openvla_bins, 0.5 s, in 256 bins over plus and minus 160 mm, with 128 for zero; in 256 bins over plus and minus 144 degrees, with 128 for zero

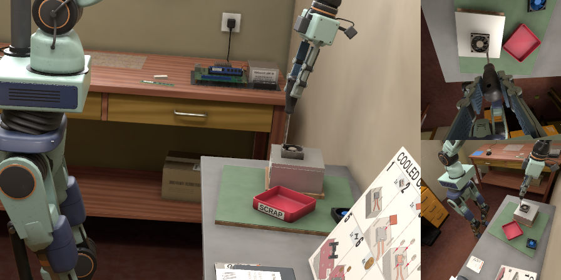R 205 -129 1699, -32 91 25, 26 34 -90, 30. Base. Camera 708, 8 -94 -34

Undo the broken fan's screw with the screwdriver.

125 127 131 132 82 112 0 128 128 128
